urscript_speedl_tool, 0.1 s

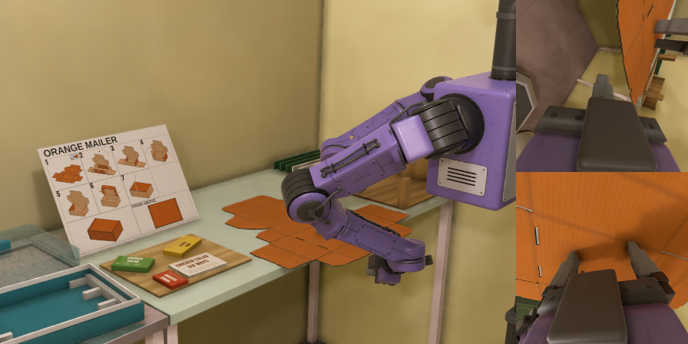R 201 718 1880, -9 100 3, 28 0 96, 92. L 306 763 1656, -23 57 79, 10 -79 60, 0. Base. Camera 1554, 0 29 96, 100 -1 0

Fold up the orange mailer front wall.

speedl(in_tool([0.000, 0.000, 0.000, 0.00, 0.00, 0.00]), a=5) # right
rq_move(6) # right
speedl(in_tool([0.038, 0.087, 0.011, 0.06, -0.04, -0.03]), a=5) # left
rq_move(255) # left
set_base([0.000, 0.000, 0.00])
